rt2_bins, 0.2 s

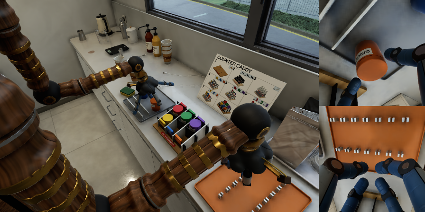R 549 -330 1056, 25 2 -97, -68 71 -16, 25, tips 0 -23 179, 22 0 178, 0 22 178, -23 0 178. L 570 304 938, 28 0 -96, 1 100 0, 68, tips 0 44 179, 144 0 160, 0 -43 179, -146 0 158. Base. Camera 174 -486 1641, 36 67 -65, 84 -54 -9

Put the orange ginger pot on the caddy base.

0 128 128 128 128 128 128 223 128 128 128 128 128 128 128 128 128 128 128 128 128 128 128 128 128 128 180 128 126 128 128 128 128 128 130 128 128 128 128 128 128 128
